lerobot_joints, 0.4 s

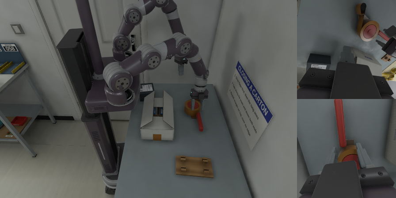R joints -24 70 1 77 -19 41 129, 497 -49 87, -4 -24 -97, -100 2 3, 51. L joints 5 30 19 109 39 25 -27, 428 166 205, 6 -26 -96, 24 -93 26, 0. Torso joints 802. Base. Camera 167 -825 868, 3 75 -66, 100 -7 -4
{"right_j1.pos": -23.6, "right_j2.pos": 70.0, "right_j3.pos": 1.5, "right_j4.pos": 76.8, "right_j5.pos": -18.5, "right_j6.pos": 40.6, "right_j7.pos": 129.4, "right_grip.pos": 54, "left_j1.pos": 5.5, "left_j2.pos": 29.9, "left_j3.pos": 19.3, "left_j4.pos": 109.2, "left_j5.pos": 39.0, "left_j6.pos": 24.5, "left_j7.pos": -27.2, "left_grip.pos": 0, "t1.pos": 801.8, "forward.pos": 0.0, "left.pos": 0.0, "turn_left.pos": 0.0}

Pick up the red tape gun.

{"right_j1.pos": -23.7, "right_j2.pos": 71.6, "right_j3.pos": 1.2, "right_j4.pos": 74.5, "right_j5.pos": -21.6, "right_j6.pos": 43.6, "right_j7.pos": 137.4, "right_grip.pos": 54, "left_j1.pos": 5.5, "left_j2.pos": 29.9, "left_j3.pos": 19.3, "left_j4.pos": 109.2, "left_j5.pos": 39.0, "left_j6.pos": 24.5, "left_j7.pos": -27.2, "left_grip.pos": 0, "t1.pos": 801.8, "forward.pos": -0.2, "left.pos": 0.0, "turn_left.pos": 0.0}
